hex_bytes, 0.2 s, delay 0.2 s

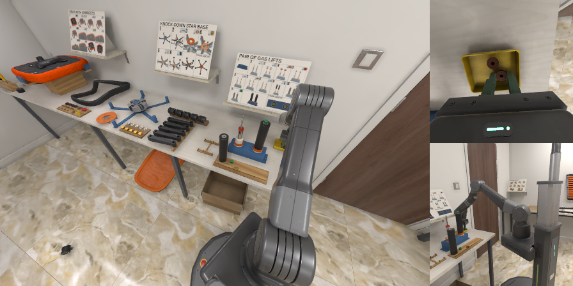R 460 725 671, 3 100 8, 91 1 -42, 25. Base. Camera 744, 0 72 70, 100 0 0

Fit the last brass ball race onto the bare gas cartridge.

8077F57A9800800800A2E800800800
